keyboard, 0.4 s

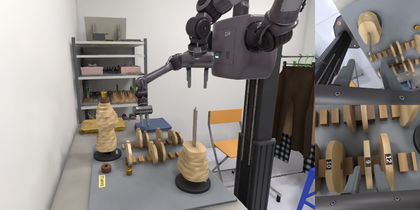R -80 433 1291, 13 87 -47, -97 1 -25, 25. L 153 112 818, 7 97 23, -96 0 28, 49. Base. Camera 580, 0 23 97, 100 0 0

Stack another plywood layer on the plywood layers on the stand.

R> d1 f13
